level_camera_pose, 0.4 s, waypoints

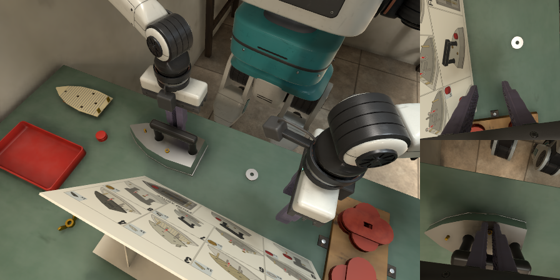R -60 525 348, -1 100 -4, 93 0 -37, 9. L 167 466 142, -1 100 0, 40 0 92, 46. Base. Camera 580, 3 86 52, 100 -4 0
R485631337499600496593500463009 L542616285499600500540500592046 B500500500

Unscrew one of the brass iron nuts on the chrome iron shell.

R485631337500600496599500490024
